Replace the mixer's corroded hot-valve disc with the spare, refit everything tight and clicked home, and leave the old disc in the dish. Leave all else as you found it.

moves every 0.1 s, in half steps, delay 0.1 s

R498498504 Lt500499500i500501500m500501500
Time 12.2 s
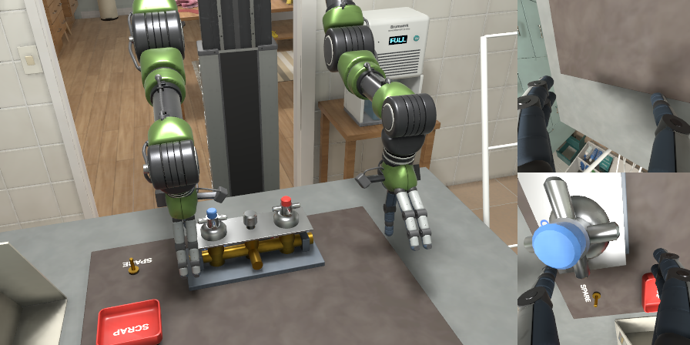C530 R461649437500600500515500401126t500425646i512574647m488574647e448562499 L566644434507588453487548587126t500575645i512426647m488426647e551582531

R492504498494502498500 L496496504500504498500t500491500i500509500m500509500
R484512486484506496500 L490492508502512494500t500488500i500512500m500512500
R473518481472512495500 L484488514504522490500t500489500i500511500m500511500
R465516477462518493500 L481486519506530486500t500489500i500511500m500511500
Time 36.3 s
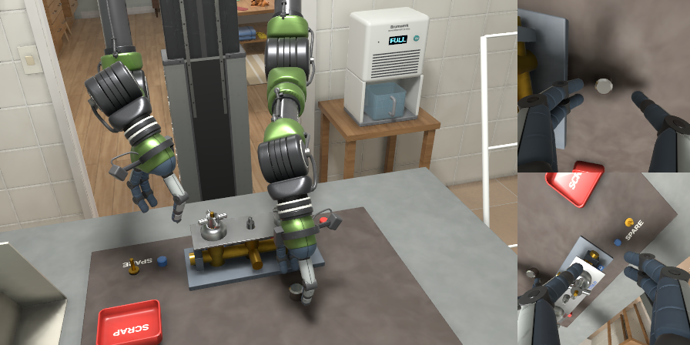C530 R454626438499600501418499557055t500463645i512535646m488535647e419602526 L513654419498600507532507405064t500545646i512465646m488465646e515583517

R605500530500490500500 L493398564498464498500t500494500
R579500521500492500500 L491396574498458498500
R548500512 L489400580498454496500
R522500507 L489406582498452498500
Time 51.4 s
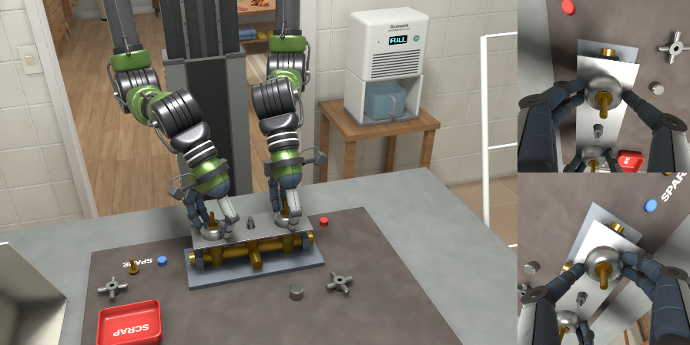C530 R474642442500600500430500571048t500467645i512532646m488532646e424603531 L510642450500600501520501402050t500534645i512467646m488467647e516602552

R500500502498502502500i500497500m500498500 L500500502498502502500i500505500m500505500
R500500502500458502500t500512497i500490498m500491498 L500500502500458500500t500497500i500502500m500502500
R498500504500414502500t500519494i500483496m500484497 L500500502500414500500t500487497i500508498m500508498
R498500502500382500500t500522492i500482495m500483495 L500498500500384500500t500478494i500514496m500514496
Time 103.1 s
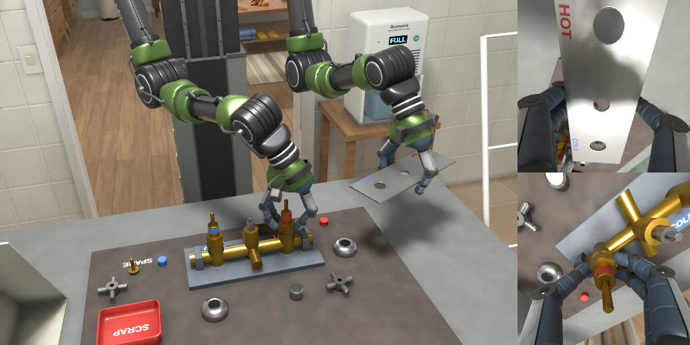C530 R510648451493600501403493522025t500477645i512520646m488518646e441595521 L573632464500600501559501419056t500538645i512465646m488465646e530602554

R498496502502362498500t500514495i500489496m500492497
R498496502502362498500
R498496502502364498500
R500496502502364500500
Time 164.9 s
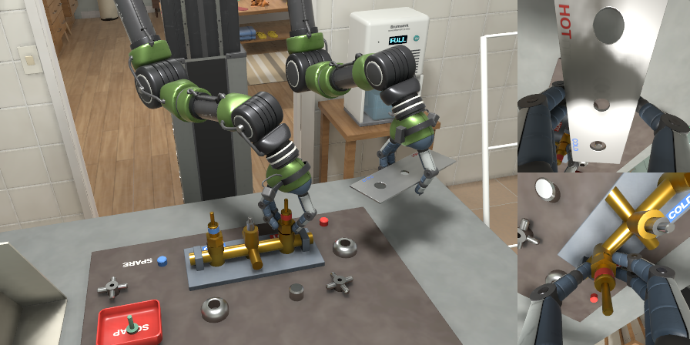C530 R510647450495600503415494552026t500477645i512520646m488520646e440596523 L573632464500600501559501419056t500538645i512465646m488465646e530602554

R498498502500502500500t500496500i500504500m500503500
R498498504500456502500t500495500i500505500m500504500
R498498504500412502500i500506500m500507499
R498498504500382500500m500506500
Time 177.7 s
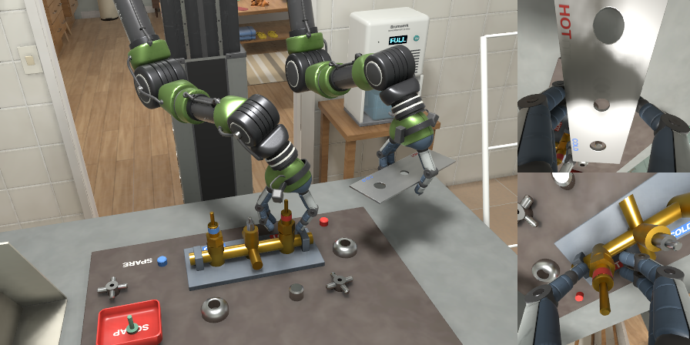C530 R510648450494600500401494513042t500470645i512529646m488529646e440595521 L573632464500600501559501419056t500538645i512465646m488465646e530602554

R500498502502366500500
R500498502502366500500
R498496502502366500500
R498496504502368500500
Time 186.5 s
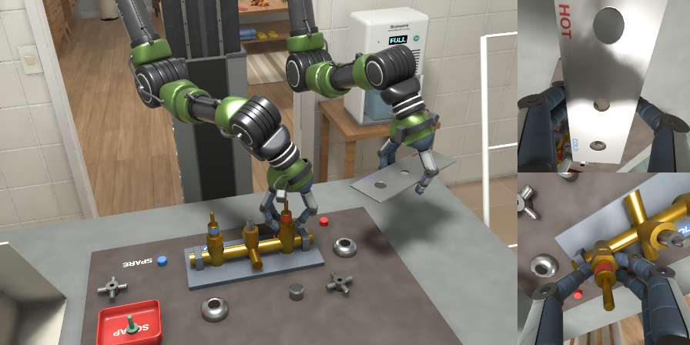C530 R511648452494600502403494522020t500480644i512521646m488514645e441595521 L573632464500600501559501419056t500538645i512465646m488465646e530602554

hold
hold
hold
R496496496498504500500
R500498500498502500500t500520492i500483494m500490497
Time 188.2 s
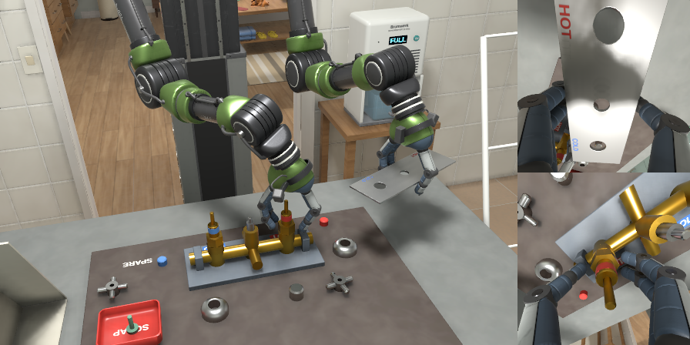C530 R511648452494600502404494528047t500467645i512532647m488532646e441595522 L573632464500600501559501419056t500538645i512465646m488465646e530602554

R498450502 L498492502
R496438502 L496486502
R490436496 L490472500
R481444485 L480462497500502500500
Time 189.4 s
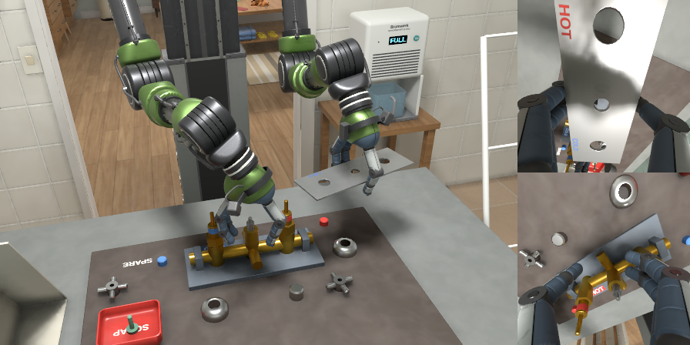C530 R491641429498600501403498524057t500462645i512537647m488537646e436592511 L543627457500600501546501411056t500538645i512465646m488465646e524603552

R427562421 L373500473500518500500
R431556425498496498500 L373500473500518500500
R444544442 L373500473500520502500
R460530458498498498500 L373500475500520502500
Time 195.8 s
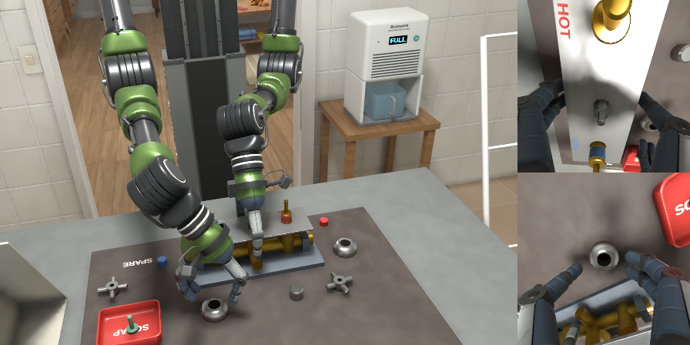C530 R475655410500600500402500522057t500462645i512537647m488537646e431582495 L492650446498600501521501402088t500553645i512448647m488448646e511600547

L500462504
L502450504t500495500i500504500m500505500
L510444502500498500500t500487500i500512500m500512500
L524444505500494500500t500487500i500512500m500512500
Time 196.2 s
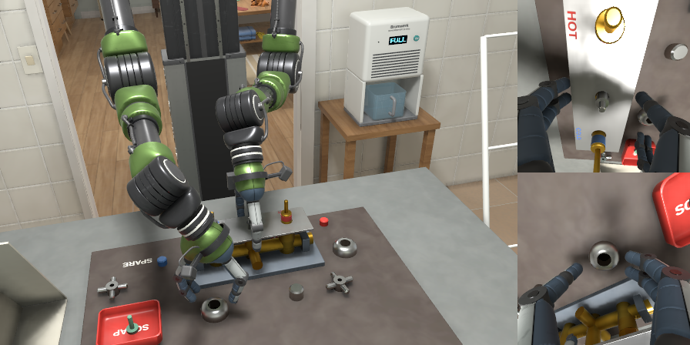C530 R475655410500600500402500522057t500462645i512537647m488537646e431582495 L492645446498600501521501402087t500552645i512448647m488448646e511600546

L552456508500486498500t500494500i500506500m500506500
L580470511500478498500t500496500i500503500m500503500
L608480512500472498500t500497500i500503500m500503500
L621484515500470500500i500502500m500502500
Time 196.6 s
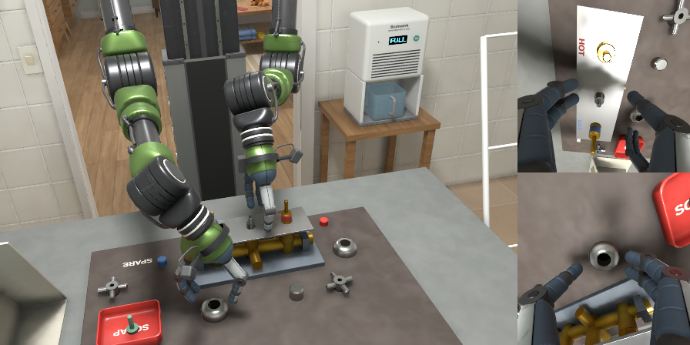C530 R475655410500600500402500522057t500462645i512537647m488537646e431582495 L500637447499600500528501404066t500541645i512458647m488459646e513600546

L627492517500468498500t500494500i500505500m500505500
L623504515500468498500t500499500i500501500m500501500
L612530513500472498500t500496500i500504500m500504500
L596556512500476498500t500502500i500501500m500501500
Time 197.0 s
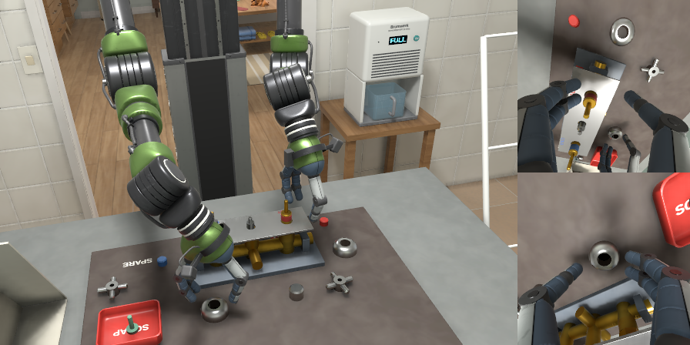C530 R475655410500600500402500522057t500462645i512537647m488537646e431582495 L522635449499600500546501411057t500536645i512462647m488462647e518601549

L580578511500480498500
L566588511500482498500
L548578508498486498500
L532558505
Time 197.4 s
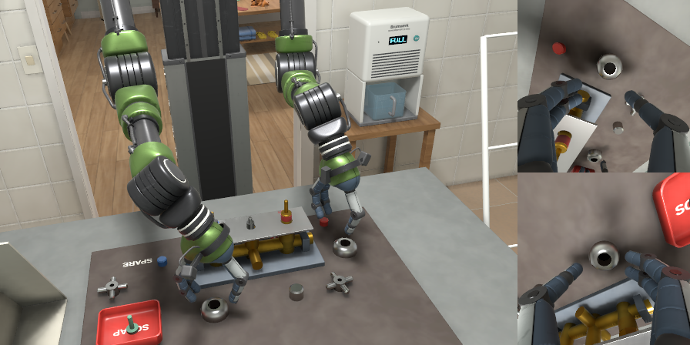C530 R475655410500600500402500522057t500462645i512537647m488537646e431582495 L537648450499600501558501418058t500538645i512463647m488463647e521602551

L516532505498496500500
hold
hold
hold
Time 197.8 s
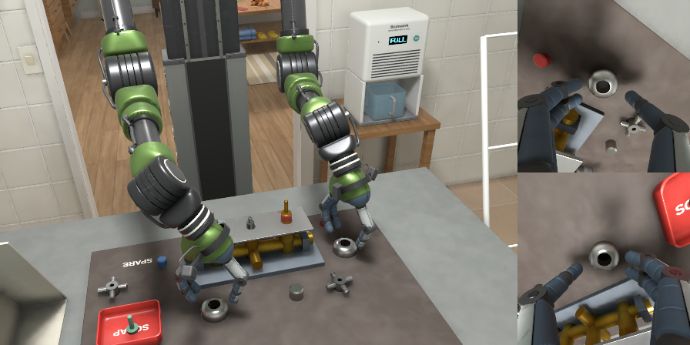C530 R475655410500600500402500522057t500462645i512537647m488537646e431582495 L542655451499600500561500421058t500538645i512463647m488463647e522602552

hold
hold
L498500502
hold
L498498502
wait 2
R498514504 L498514502500500498500
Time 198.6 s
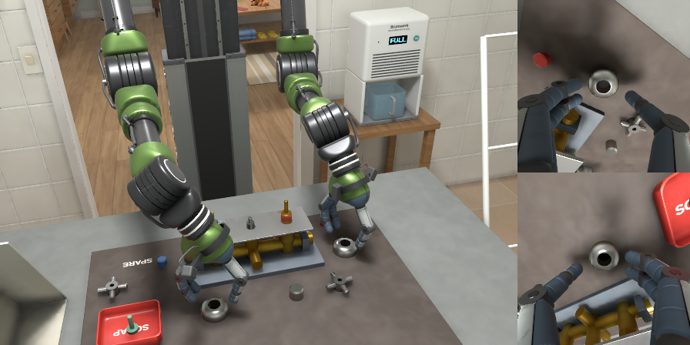C530 R475655410500600500402500522057t500462645i512537647m488537646e431582495 L541656451499600500561500421058t500538645i512463647m488463647e522602552

R498528504 L498528502
R498536504 L498534504
R500532502 L500532504
R500524502 L500526504
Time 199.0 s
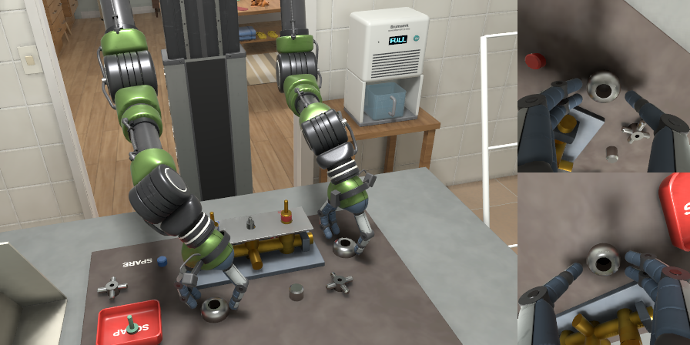C530 R475660410500600500402500522057t500462645i512537647m488537646e432581494 L541660451500600500561500421058t500538645i512463647m488463647e522602552

R500518504 L500518502
L500510502
hold
hold
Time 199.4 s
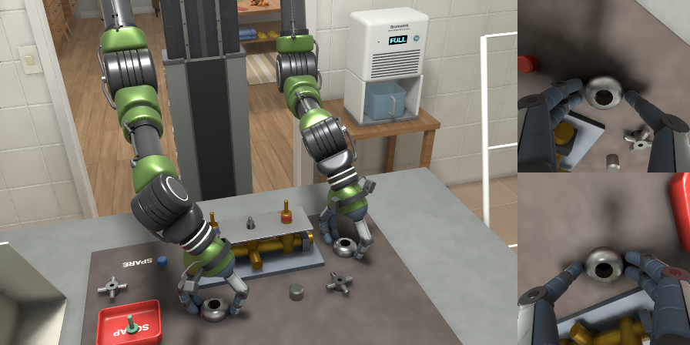C530 R475663410500600500402500522057t500462645i512537647m488537646e432580493 L541663451500600500561500421058t500538645i512463647m488463646e522602552

Rt500504500i500496500m500496500 Lt500496500i500504500m500504500
Rt500507500i500494500m500494500 Lt500493500i500507500m500506500
Rt500504500i500497500m500497500 Lt500496500i500503500m500503500
Rt500502500i500497500m500498500 Lt500492499i500508499m500508499
Rt500505500i500495500m500495500 Lt500487497i500511498m500511498
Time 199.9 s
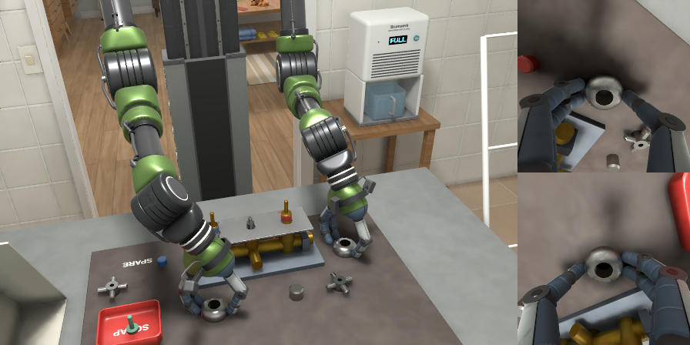C530 R475663410500600500402500522048t500467645i512533647m488533646e432580493 L541663451500600500561500421050t500533645i512466647m488466647e522602552

Lt500487497i500512498m500512498
Rt500502500i500495500 Lt500488497i500512498m500511498
Rt500503500i500498500m500498500
Rt500508498i500494499m500495499
Rt500514496i500490498m500491498
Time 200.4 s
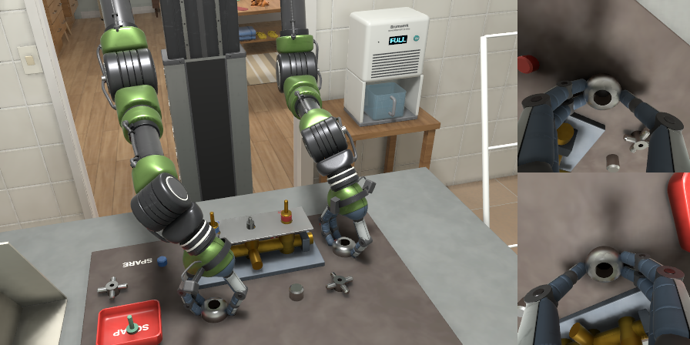C530 R475663410500600500402500522044t500469646i512530647m488530647e432580493 L541663451500600500561500421042t500529644i512470646m488471646e522602552

Rt500514496i500489497m500490498
Rt500514496i500488497m500489497
hold
Rt500513497
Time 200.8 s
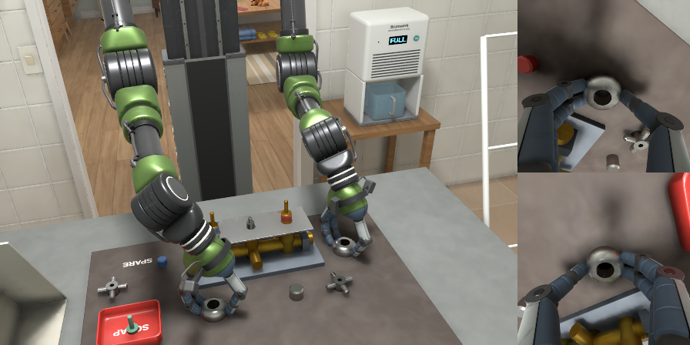C530 R475663410500600500402500522041t500471645i512530647m488530646e432580493 L541663451500600500561500421042t500529644i512470646m488471646e522602552

Rm500489498
hold
L500498502
R500494502 L500494502
R500488504 L500486502
R498466508500496500500 L494464502500496500500
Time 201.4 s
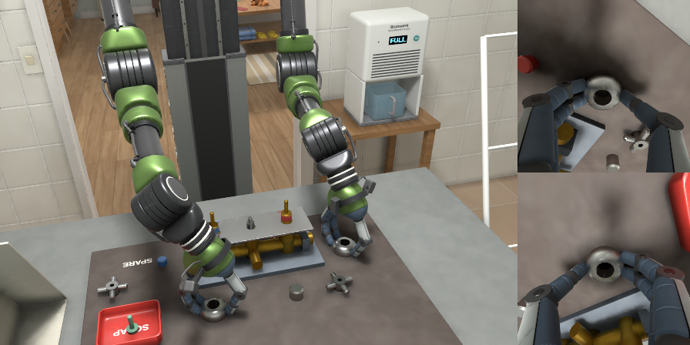C530 R475663410500600500402500522041t500471645i512530647m488529646e432580493 L541663451500600500561500421042t500529644i512470646m488471646e522602552

R497442518500490500500 L488438502500488500500
R496420538500474500500 L472410501500474500500
R498408556500460500500 L456394502500460500500
R497400572500448500500 L438388501500448500500
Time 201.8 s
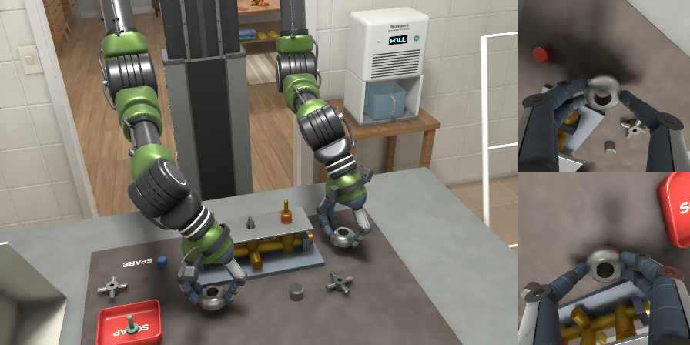C530 R475655413500600500401500515041t500471645i512530647m488529646e431584497 L539654451500600500566500425041t500529644i512470646m488471646e521602551

R497396578502442500500 L430392499500440500500
R495394580502440500500 L426402499502434500500
R495398580502442502500 L422412497502434500500
R497408578502452502500 L422420499502438500500
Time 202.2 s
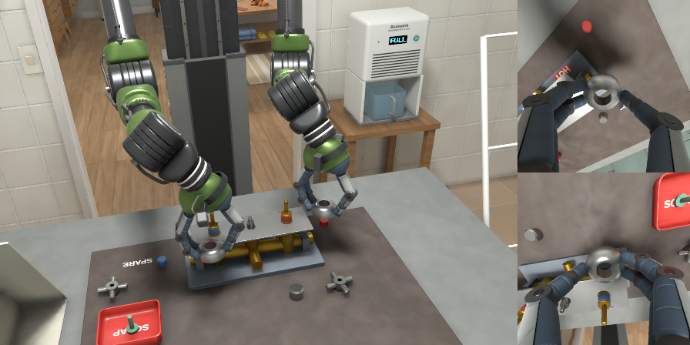C530 R474637426501600499402500483041t500471645i512530647m488529646e429590505 L528636451500600499587500451041t500529644i512470646m488471646e517600544

R499426574502462500500 L422430499502446500500
R499454562502474500500 L434452501502460500500
R498484550502482500500 L446478500500472500500
R499522534502480500500 L466518501500476500500
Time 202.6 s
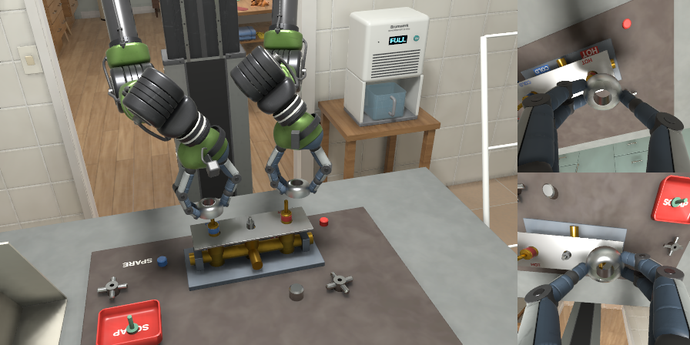C530 R474624438501600499409500459041t500471645i512530647m488529646e429593509 L515624450500600500599500483041t500529644i512470646m488471646e511595535

R501552520502476500500 L482550501500474500500
R502562508502474500500 L494562502502474502500
R502554504502480500500 L498556502500478502500
R502532502500488500500 L500534502500486500500
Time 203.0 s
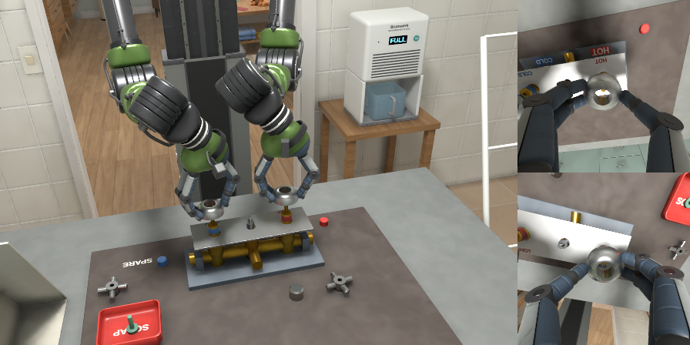C530 R474629442500600500414500448041t500471645i512530647m488529646e428594512 L510628450501600500600499496041t500529644i512470646m488471646e510594533

R500512504500494500500 L500514504500494500500
R500500504
L500498504
R500498502
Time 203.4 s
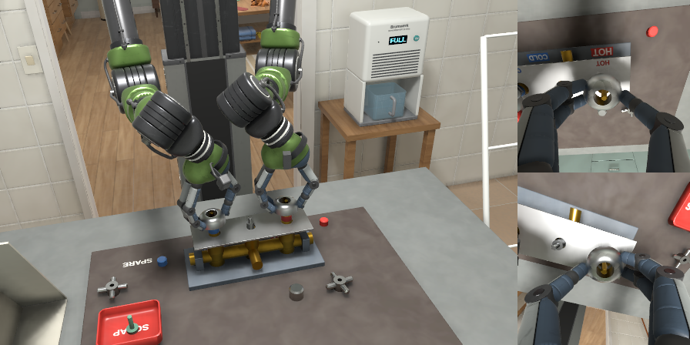C530 R474635442500600500419501442041t500471645i512530647m488529646e428594512 L510634450500600500600500504041t500529644i512470646m488471646e510594533

hold
hold
hold
R500500500 L502498502
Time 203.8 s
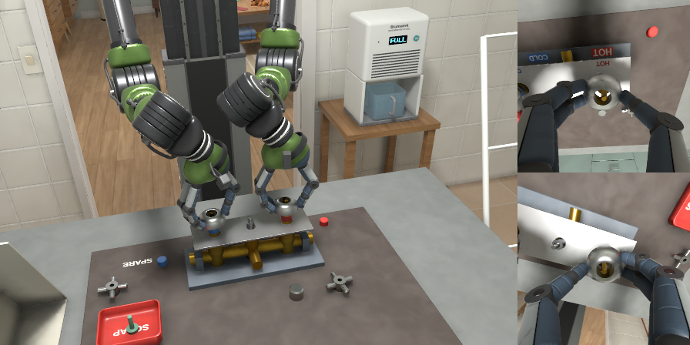C530 R474635442500600500419501442041t500471645i512530647m488529646e428594512 L510634450500600500600500504041t500529644i512470646m488471646e510594533

hold
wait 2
R500502506 L502506502
R500506508 L502512502
R500508508 L502512502
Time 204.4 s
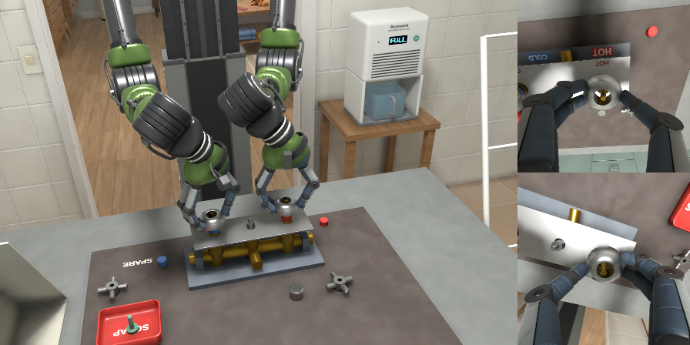C530 R474635442500600500419501442041t500471645i512530647m488529646e429594511 L510634450500600500600500504041t500529644i512470646m488471646e510594533

R500508504 L500510502
R500514504 L500514502
R500522504 L500522502
R500524504 L500524502
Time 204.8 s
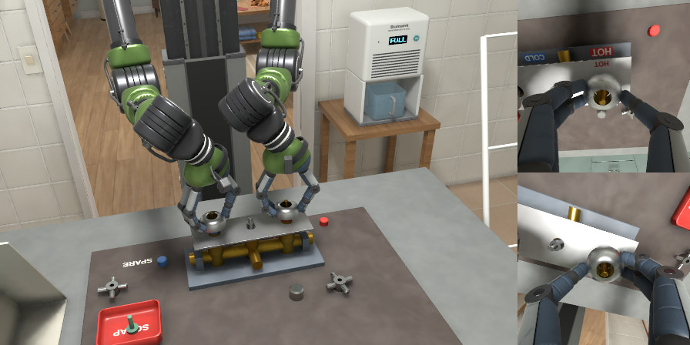C530 R474637443500600500419501442041t500471645i512530647m488529646e428594512 L511637450500600500600500504041t500529644i512470646m488471646e510594533

R500518502498500500500 L500520502
R500510502
hold
hold
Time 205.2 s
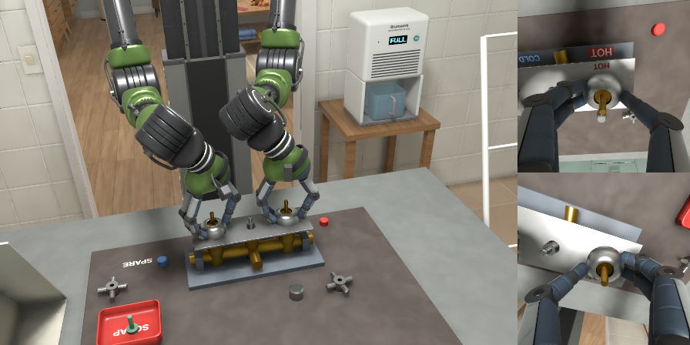C530 R474641443500600500419500442041t500471645i512530647m488529646e428595513 L511641450500600500600500504041t500529644i512470646m488471646e510594534

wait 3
R500498504
hold
hold
R500498502500540500500 L498500504498540500500
R500498500500582500500 L496500504498580500500
R500498500500610500500 L496500504498610500500
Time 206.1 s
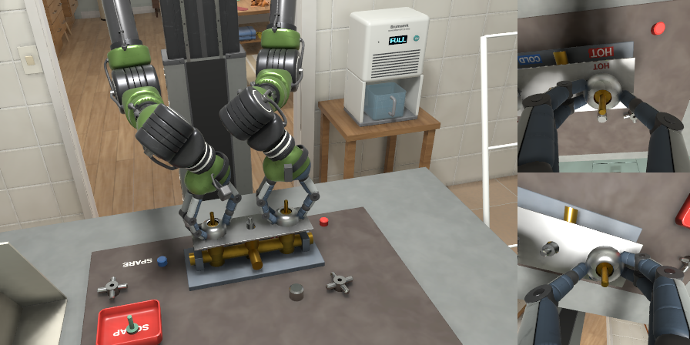C530 R474641443500600500418500443041t500471645i512530647m488529646e428595514 L511641450500600500600500503041t500529644i512470646m488471646e510595535

R500498500498618500500 L496500504498618498500
R500498500498620500500 L498500504498620498500
R500498500498620498500 L500500504498620498500
R498498502498620498500 L500500504498620500500
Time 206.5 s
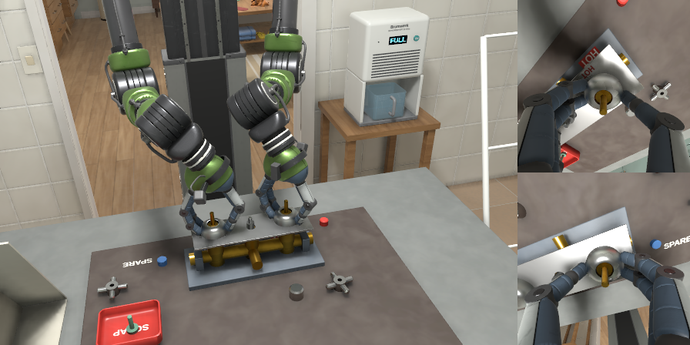C530 R474641442499600500401499513041t500471645i512529647m488529646e425600524 L510641450500600500577501436041t500530645i512471646m488472646e513600545

R500498502496614498500 L500500502498614500500
R500498502496584500500 L500498502498586500500
R500498502496550500500t500510498i500491498m500492498 L500498502498552500500t500490498i500507498m500506499
R500498502498522500500t500503499i500497499m500497499 L500500502498524500500t500497500i500503500m500502500
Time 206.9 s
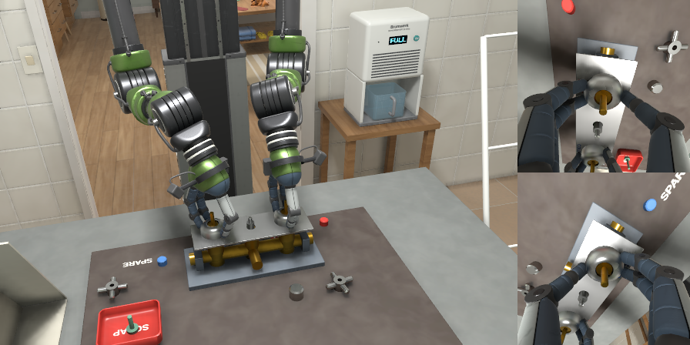C530 R474641442500600500431500572041t500470645i512529646m488529646e424603531 L510641450500600501521501402041t500530645i512471646m488472646e516602552

R498498502500502500500t500499500i500501500m500501500 L500500502498502500500t500501500i500499500m500499500
R498498502500460502500t500498500i500502500m500502500 L500500502500460500500t500502500i500498500m500498500
R498498502500416502500t500497500i500503500m500503500 L500500502500414502500t500503500i500497500m500497500
R500498502500384502500t500496500i500504500m500505500 L500500502500384502500t500503500i500496500m500496500
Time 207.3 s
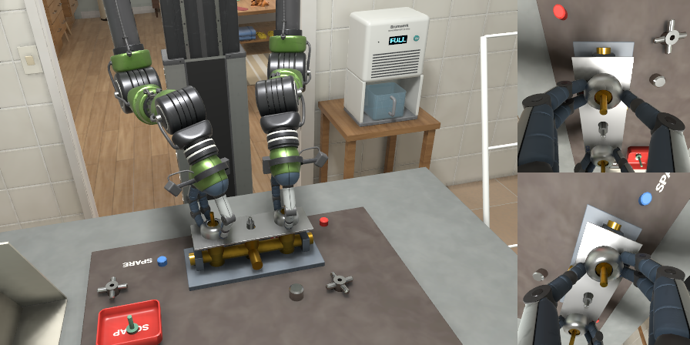C530 R474641442500600500432500574045t500468645i512530647m488530646e424603531 L510641450500600500518500402045t500532645i512470646m488470646e516602552

R500498500500374500500t500496500i500504500m500505500 L500498500498372500500t500502500m500497500
R500498500502370498500t500496500 L500498500500370498500
R500498500502370498500t500499500 L500496500500370498500m500498500
R502496500502370498500 L500496500500370498500t500501500i500499500m500498500
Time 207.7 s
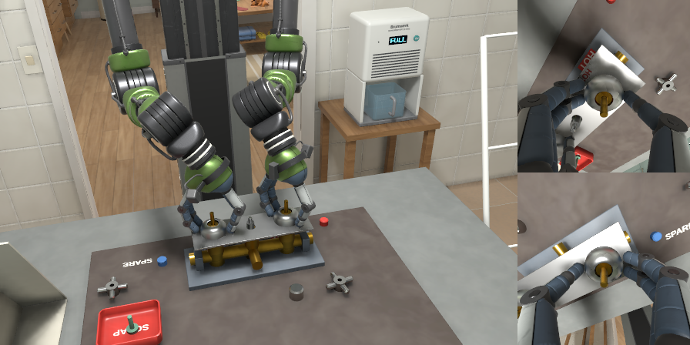C530 R474641442498600499402499520053t500464645i512534646m488534646e425600524 L510642450499600500573501431051t500535645i512466646m488467646e513600545

R502496502502378500500t500504500i500496500m500496500 L500496502500376498500t500496500i500504500m500504500
R502496502502408500500t500505500i500495500m500495500 L500496502500406498500i500505500
R502498504502444500500t500505500 L500496502502444498500
R500498504t500505500i500495500m500495500 L500496504502476500500t500499500i500505500m500504500
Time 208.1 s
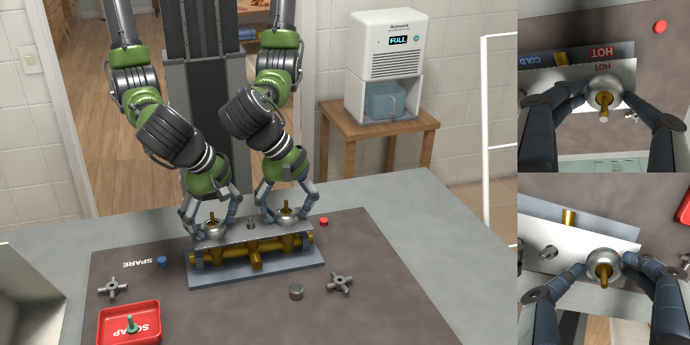C530 R474641442500600499419499441050t500466645i512532647m488533646e428595513 L510641450500600499600500508048t500533645i512468646m488469646e510594534

R500498504500500500500t500505500i500495500m500500501 L500496504502498500500t500498500i500501500m500501500
R500498502500542500500t500502500i500498500m500498500 L500498504500542502500t500492499i500504499m500504499
R500498502500586500500t500507498i500494499m500494499 L500500502500586500500t500487497i500508498m500508498
R500498502500616500500t500512496i500491497m500489497 L500500502500618500500t500487497i500509498m500509498
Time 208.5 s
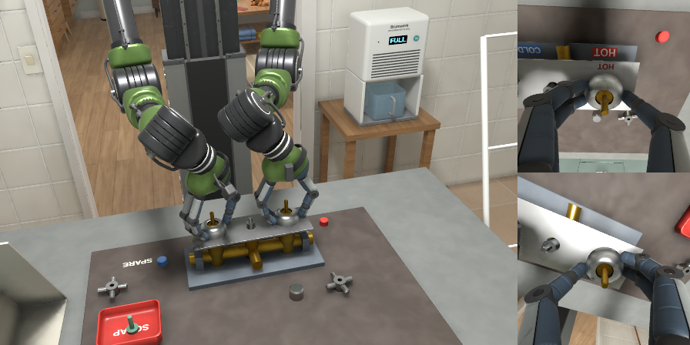C530 R474641442500600499421499439045t500469646i512530647m488532647e429594512 L510641450500600500599500511044t500532645i512471646m488471646e510594533

R500498504498626500500t500513496i500490497 L500498504500628500500t500486497i500511498m500510498
R500498504498628498500t500514497i500489498m500489498 L500498504498632500500
R500496504498628498500i500489498 L500498504498632500500
R500496504498630498500 L500498504496632500500
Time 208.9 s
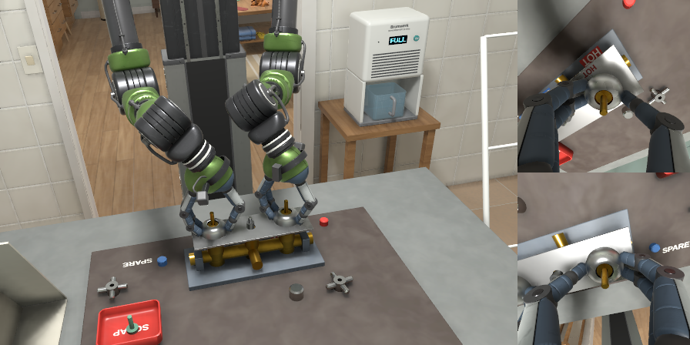C530 R474641442499600500400499507042t500470645i512529646m488530646e425600523 L510641450499600501581501441042t500530645i512471646m488472646e512599544

R500498504496624500500 L500498502496624500500
R502498502496590500500 L502498502496592500500
R502496502496554500500t500511497i500492498m500493498 L502498500496554500500t500490498i500508498m500507499
R502498502498524500500t500504499i500497499m500498499 L502498500498526500500t500497500i500503500m500503500
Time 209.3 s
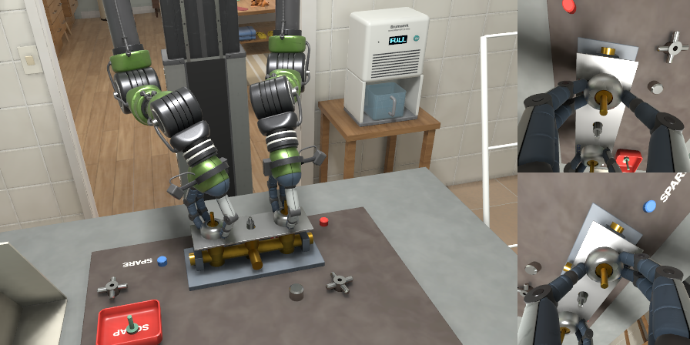C530 R474641442499600500430500572042t500470645i512528646m488529646e424603531 L510641450500600501521500402042t500530645i512471646m488472646e516602552

R500498502498502500500t500499500i500501500m500501500 L500498500500504500500t500501500i500499500m500499500
R500498504500458500500t500498500i500502500m500502500 L500498502500460502500t500502500i500498500m500498500
R500498504500416502500t500497500i500503500m500503500 L500500502500414502500t500504500i500497500m500497500
R500498502500386502500t500496500i500504500m500504500 L500500502500384500500t500504500i500496500m500496500
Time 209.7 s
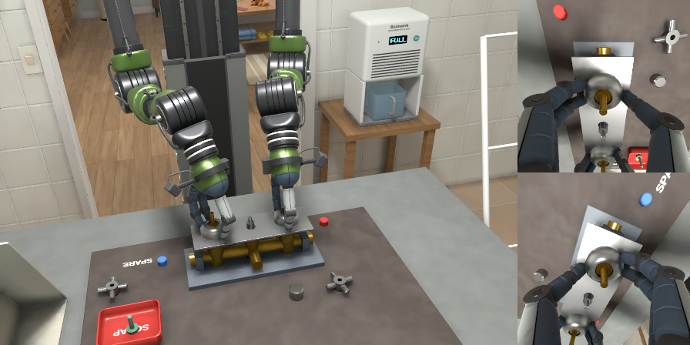C530 R474641442500600500432500574045t500468645i512530647m488531646e424603531 L510641450500600500518500402045t500532645i512469647m488470646e516602552

R500498500500374500500t500496500 L500498500498372498500t500503500
R500498500502370498500 L500498500498370498500
R500498500502370498500t500499500i500502500m500502500 L500496500498368498500i500498500m500498500
R500496500502370500500 L500496502500370500500m500498500
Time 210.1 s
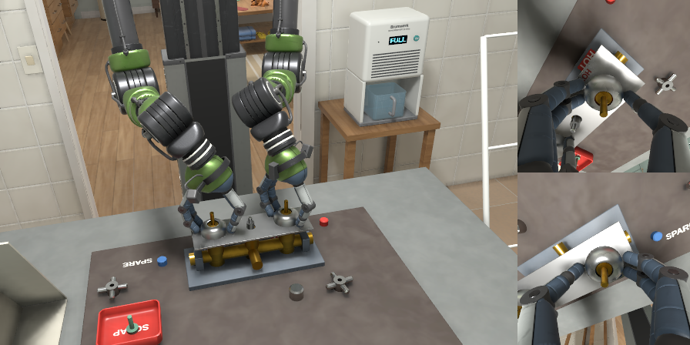C530 R474641442499600499401499510053t500464645i512534647m488534646e425600524 L510641450499600500579500439053t500536645i512466647m488467646e513600545

R500496502502378500500t500504500i500496500m500496500 L500496502502376500500t500496500i500504500m500504500
R502496502502408500500t500505500i500495500 L500498502502408498500t500495500i500505500
R502498504502444500500 L500498502502444498500i500505500
Rt500505500i500495500m500495500 Lt500495500i500505500m500505500
